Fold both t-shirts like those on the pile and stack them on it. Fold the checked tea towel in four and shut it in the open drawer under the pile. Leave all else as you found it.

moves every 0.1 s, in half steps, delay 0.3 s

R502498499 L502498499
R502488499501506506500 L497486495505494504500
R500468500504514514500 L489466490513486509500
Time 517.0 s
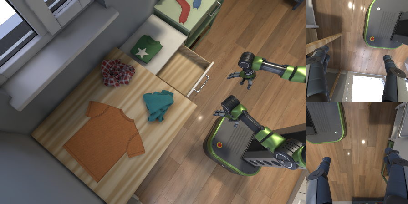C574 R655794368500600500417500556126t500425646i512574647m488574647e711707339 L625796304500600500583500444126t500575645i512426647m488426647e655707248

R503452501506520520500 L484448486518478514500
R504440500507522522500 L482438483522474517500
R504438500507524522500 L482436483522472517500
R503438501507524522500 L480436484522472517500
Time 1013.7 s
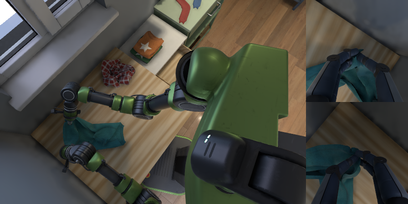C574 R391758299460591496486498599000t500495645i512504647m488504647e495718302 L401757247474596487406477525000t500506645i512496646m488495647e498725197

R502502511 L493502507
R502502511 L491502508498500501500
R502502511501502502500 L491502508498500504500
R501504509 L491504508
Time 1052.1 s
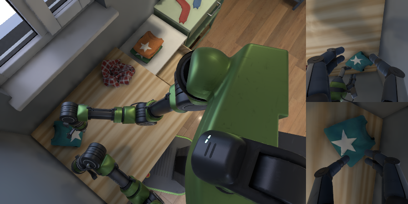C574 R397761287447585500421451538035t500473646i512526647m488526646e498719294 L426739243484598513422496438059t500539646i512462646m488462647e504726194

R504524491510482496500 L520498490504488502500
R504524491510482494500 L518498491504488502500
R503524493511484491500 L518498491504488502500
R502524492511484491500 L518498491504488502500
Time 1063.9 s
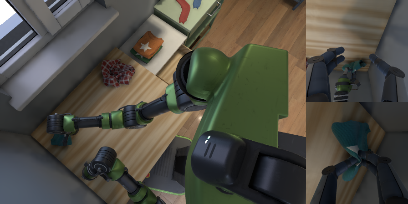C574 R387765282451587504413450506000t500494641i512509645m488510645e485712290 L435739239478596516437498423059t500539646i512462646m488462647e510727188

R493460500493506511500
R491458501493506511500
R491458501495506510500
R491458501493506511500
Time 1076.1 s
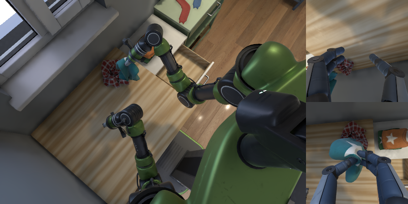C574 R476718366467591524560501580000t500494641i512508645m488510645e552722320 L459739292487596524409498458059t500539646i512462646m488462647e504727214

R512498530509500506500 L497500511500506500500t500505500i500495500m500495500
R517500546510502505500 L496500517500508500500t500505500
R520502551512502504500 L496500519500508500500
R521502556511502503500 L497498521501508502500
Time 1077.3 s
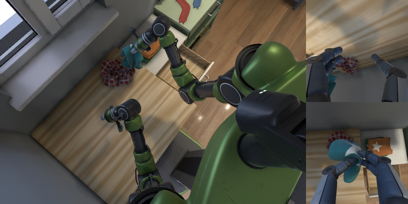C574 R483719387466587537562492578000t500494641i512508645m488510645e554721325 L457739301489596525405498468069t500544646i512457646m488458647e503726220

R527508570511504491500 L494498528500514500500
R527508570511504491500 L494500528500514500500
R528508567509506487500 L495498529502514499500
R528510567508506486500 L494498528502512499500
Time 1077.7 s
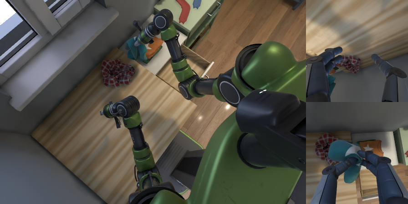C574 R488721400470586542563485576000t500494641i512508645m488510645e554719330 L456739306491596526403497476069t500544646i512457646m488458647e502726223

R528512567508506486500 L495498529501512502500
R528516567505506485500 L493498530501514502500
R529516565504506483500 L494500528501514502500
R528518563503506482500 L494498528500514500500
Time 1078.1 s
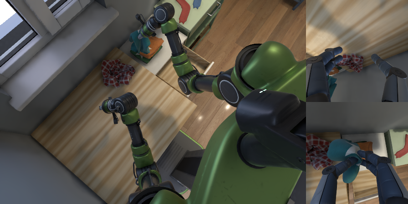C574 R492722411476585547564478573000t500494640i512508645m488510645e553717335 L455739310493596526402497483069t500544646i512457646m488458647e500726226

R527518561501506483500 L494498528500512500500
R525518560498506482500 L494498528500512500500
R524520558497506480500 L493498526503512501500
R523522556494506480500t500515493 L494500525502512499500
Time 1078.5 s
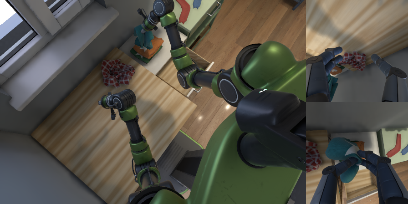C574 R498726425487586549564469570000t500494640i512508645m488510645e551714342 L454739317495596527400497492069t500544646i512457646m488458647e499725230

R524522553494506480500 L495500522500510500500
R522520550493506481500 L495498522500510500500
R523520547493504481500t500515492i500484492m500483492 L495498522501510502500
R520520544492504484500 L496498519501510502500
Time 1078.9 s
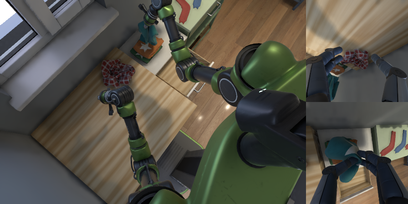C574 R502730434497587548563464569000t500494640i512508645m488510645e549709349 L453739321497596527400497499069t500544646i512457646m488458647e498724233

R520520539492504484500 L495500518500508500500
R518518536493504485500 L496498517500508500500
R515514531494502487500 L496498517502508499500
R510508520495502492500
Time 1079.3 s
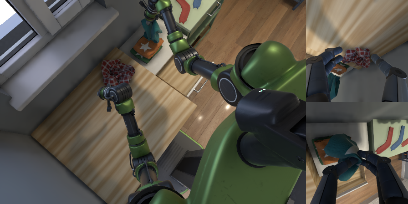C574 R507734445511590543560460569000t500495641i512509645m488510645e546702357 L452739326498596527400497505069t500544646i512457646m488458647e497723236

hold
hold
hold
hold
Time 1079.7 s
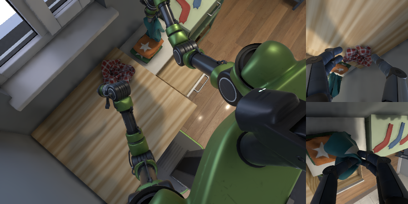C574 R510738451518590539558458570000t500495641i512509645m488510645e545695363 L451739330500596527401497510069t500544646i512457646m488458647e495723238

hold
hold
R501498497
hold
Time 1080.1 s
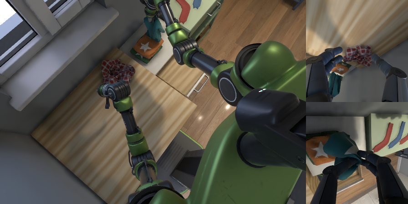C574 R510738451519590538558458570000t500495641i512509645m488510645e544695364 L451739330500596528401497510069t500544646i512457646m488458647e495723238

hold
hold
hold
hold
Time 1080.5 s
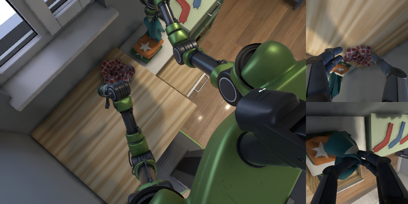C574 R510738451519590538558458570000t500495641i512509645m488510645e544695364 L451739330500596528401497510069t500544646i512457646m488458647e495723238

hold
hold
hold
hold
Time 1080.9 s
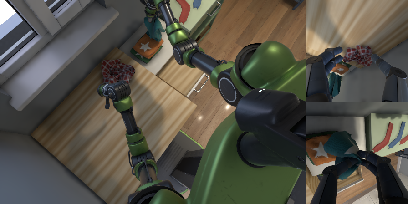C574 R510738451519590538558458570000t500495641i512509645m488510645e544695364 L451739330500596528401497510069t500544646i512457646m488458647e496723238

hold
hold
hold
hold
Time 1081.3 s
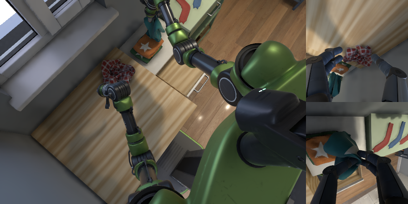C574 R510738451519590538558458570000t500495641i512509645m488510645e544695364 L451739330500596528401497510069t500544646i512457646m488458647e496723238

hold
R506498506499500498500
R510500515497500495500
R513504520494500494500
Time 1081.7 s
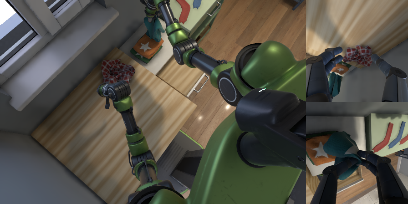C574 R510738451519590538558458570000t500495641i512509645m488510645e544695364 L451739330500596528401497510069t500544646i512457646m488458647e496723238

R512508519494500494500
R510512512494500494500
R505514508494498494500
R500520500494498494500
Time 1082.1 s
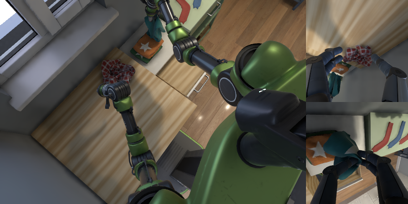C574 R512738453521591537557458571000t500495641i512509645m488510645e544692366 L451739330500596528401497510069t500544646i512457646m488458647e496723238

R497526495
R492532486
R489532483
R485528476
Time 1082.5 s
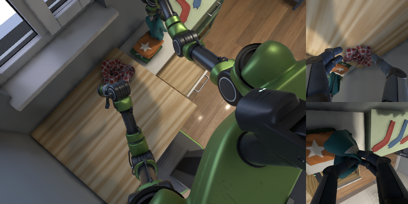C574 R513742456524591533555459573000t500495641i512509645m488510645e543687370 L451739330500596528401497510069t500544646i512457646m488458647e496723238

R483524473498500501500
R481520469498500504500
R480518468
R479518466497500502500
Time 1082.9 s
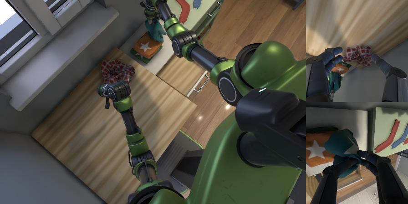C574 R511748454524591532555459573000t500495641i512509645m488510645e542688369 L451739330500596528401497510069t500544646i512457646m488458647e496723238

R478518464
R478518464497500502500
R479518466
R479518466498500504500
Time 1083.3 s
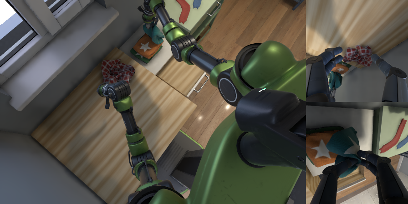C574 R507752449523592531555461574000t500495641i512509645m488510645e541691366 L451739330500596528401497510069t500544646i512457646m488458647e496723238

R480518468497500502500
R482520467497500502500
R480518468497500502500
R480518468
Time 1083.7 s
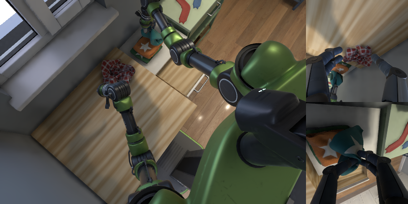C574 R503755443522593530556463574000t500495641i512509645m488510645e540694362 L451739330500596528401497510069t500544646i512457646m488458647e496723238

R481518469498500504500
R482520471497500502500
R483520473497500502500
R483518473497500502500
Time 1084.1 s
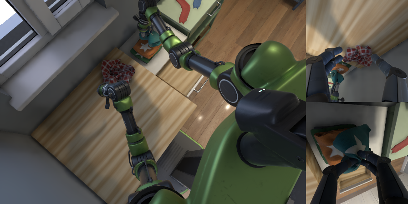C574 R500759438521594528556465575000t500495641i512509645m488510645e540697360 L451739330500596528401497510069t500544646i512457646m488458647e495723238

R484520475498500504500
R485520476498500504500
R485520476497500502500
R488520477497500502500
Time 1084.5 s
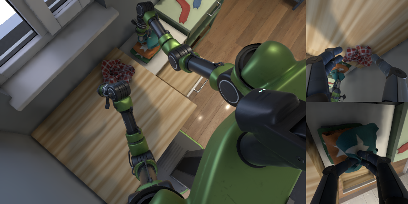C574 R496763434520595526557468576000t500495641i512509645m488510645e539698358 L451739330500596528401497510069t500544646i512457646m488458647e496723238

R489518479497500502500
R490518480497500502500
R489516483497500502500
R493510488
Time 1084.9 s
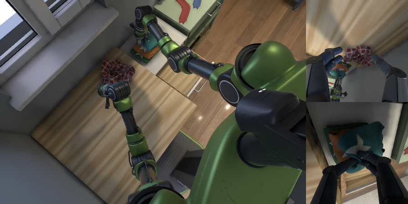C574 R494766430518595524557470576000t500495641i512509645m488510645e538699356 L451739330500596528401497510069t500544646i512457646m488458647e496723238

hold
hold
hold
hold
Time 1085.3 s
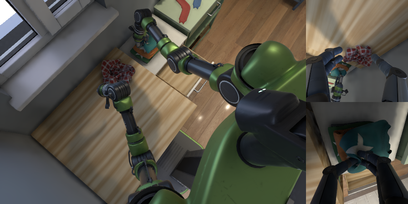C574 R492770427517596522557472577000t500495641i512509645m488510645e538699355 L451739330500596528401497510069t500544646i512457646m488458647e496723238

hold
R500496496
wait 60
R500498496498502504500
R497500492496502505500
R496504490493502507500
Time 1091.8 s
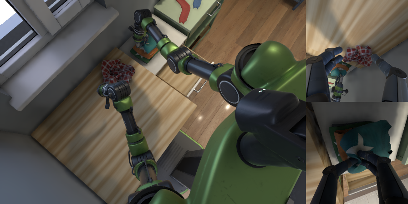C574 R491770427517596522557472577000t500495641i512509645m488510645e538699355 L451739330500596528401497510069t500544646i512457646m488458647e496723238

R495504489490500506500
R495504489491500508500
R496506486489500509500
R496508486489500509500
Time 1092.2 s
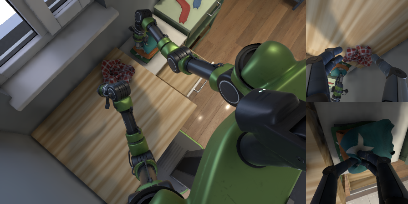C574 R491771426514597519559476577000t500495641i512509645m488510645e538699356 L451739330500596528401497510069t500544646i512457646m488458647e496723238

R495508489489500509500
R495508489489500509500
R495510489488502507500
R494510487488500507500
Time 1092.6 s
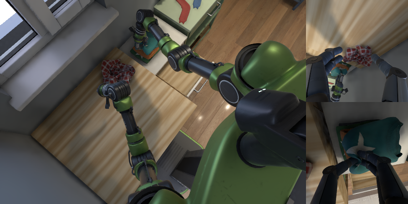C574 R490773424509599513560484579000t500495641i512509645m488510645e538698357 L451739330500596528401497510069t500544646i512457646m488458647e496723238

R494510487489500509500
R495510489489500509500
R498514489491500508500
R498514489491500508500
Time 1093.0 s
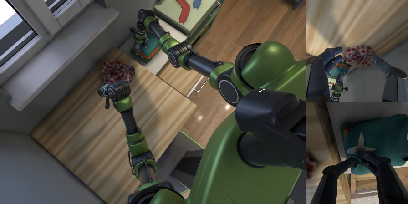C574 R488775423504600506560493579000t500495641i512509645m488510645e538695360 L451739330500596528401497510069t500544646i512457646m488458647e496723238

R498514489493500507500
R498516489498500508500
R500518488501500506500
R500524488503500505500
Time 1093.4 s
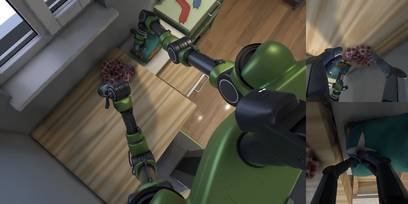C574 R488778421499600500561501579000t500495641i512509645m488510645e538691364 L451739330500596528401497510069t500544646i512457646m488458647e495723238

R498522489
R499514491
hold
hold
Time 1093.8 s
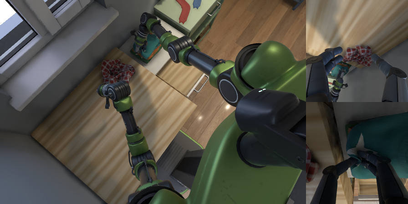C574 R487782420496600500561503580000t500495641i512509645m488510645e538691364 L451739330500596528401497510069t500544646i512457646m488458647e496723238

hold
hold
hold
hold
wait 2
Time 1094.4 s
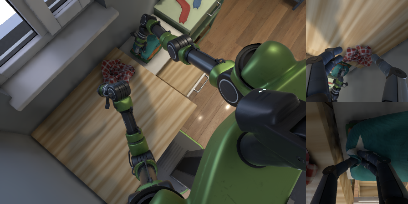C574 R487783420495600500561503580000t500495641i512509645m488510645e537689365 L451739330500596528401497510069t500544646i512457646m488458647e496723238

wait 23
R500496493
R499496491t500509496i500490495m500490495
R497496488t500493502i500504500m500503500
R497496488t500481504i500515501m500514501
R497496488t500479504i500517501m500515501
R496496490t500482503i500517502m500516501
R498496489t500492501i500513501m500512501
